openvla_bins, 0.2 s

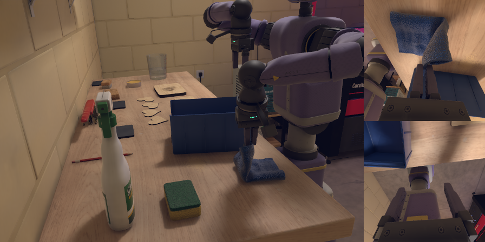R 192 -180 960, 5 93 37, -21 -35 91, 68. L 171 48 726, 10 83 56, -99 10 2, 5. Camera 408, -5 -93 -37

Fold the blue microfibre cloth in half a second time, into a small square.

129 128 128 128 128 128 255 151 140 135 127 124 138 22
